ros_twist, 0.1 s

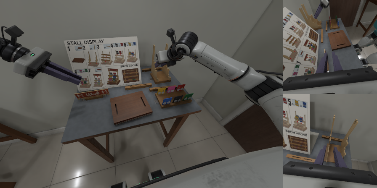R 651 -265 937, 72 2 -70, 2 -100 0, 32. L 559 180 972, -1 -70 -71, -100 1 0, 19. Base. Head -14 46. Camera 148 -20 1239, 67 -17 -72, -25 -97 0

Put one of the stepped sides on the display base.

right_twist: {linear: {x: 0.054, y: 0.007, z: -0.044}, angular: {x: 0.02, y: 0.00, z: -0.03}}
right_gripper: {position: 0.032}
left_twist: {linear: {x: 0.000, y: 0.000, z: 0.000}, angular: {x: 0.00, y: 0.00, z: 0.00}}
left_gripper: {position: 0.019}
cmd_vel: {linear: {x: 0.000, y: 0.000}, angular: {z: 0.00}}
head: {pan: 0.00, tilt: 0.00}
